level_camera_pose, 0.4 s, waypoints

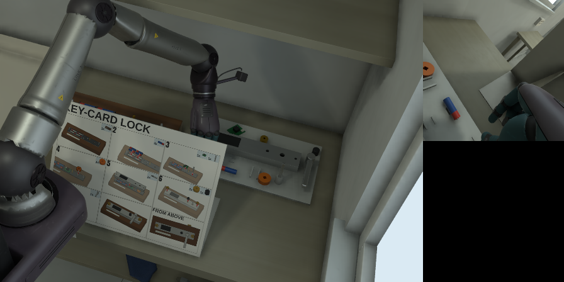R 86 1041 956, 0 100 0, 13 0 -99, 7, tips 15 31 124, 15 63 126, 7 44 74, -10 41 66, -21 39 60. Base. Camera 1938, 7 73 68, 100 -9 0
R521760489500600500513500401007t500500500i500500500m500500500r500500500l500500500 B500500500

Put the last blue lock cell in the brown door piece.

R537768485500600500470500405007i501499500
